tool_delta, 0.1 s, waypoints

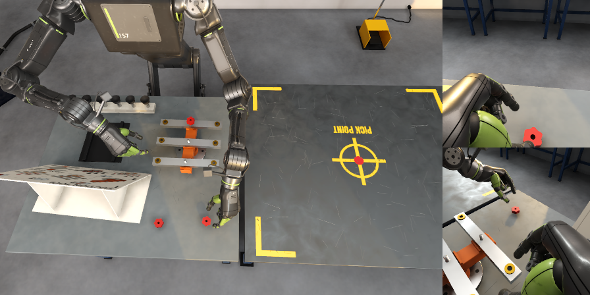R -297 792 417, 51 82 26, 44 1 -90, 29, tips 15 16 124, 15 77 125, 6 44 74, -10 40 66, -21 39 60. L -54 891 189, -54 82 -21, -36 0 93, 29, tips 15 -17 124, 15 -77 126, 6 -44 74, -10 -41 66, -21 -39 59. Base. Camera 965, -2 89 45, 100 3 0

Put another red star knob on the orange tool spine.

R500500500500500500499t500500500m500500500r500500499l500500500 L498503526501501499499t500500500i500500500m500500501r500501499l500500500 B501499500
